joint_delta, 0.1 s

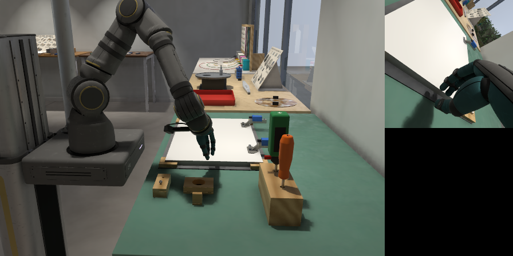R joints -32 30 -53 130 -97 -67 27, 403 28 59, 17 7 -98, 28 95 12, 15, tips 13 26 105, 20 53 105, 6 53 105. Torso joints 572. Base. Camera 416 -900 435, -6 95 -30, 100 6 -1

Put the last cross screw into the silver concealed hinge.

R559489443535398448435501t500500500i500500500m500499500
